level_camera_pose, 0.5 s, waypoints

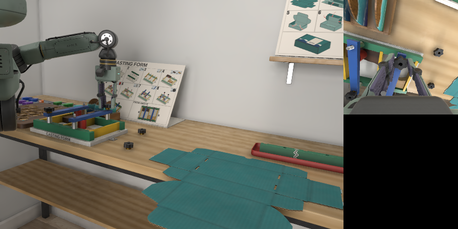R -241 215 1098, 0 100 0, 98 0 -20, 31. Base. Camera 1173, 1 22 98, 100 -6 0
R440554525500600500598500480031 B500500500

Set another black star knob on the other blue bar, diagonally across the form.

R440554525500600500519500402000
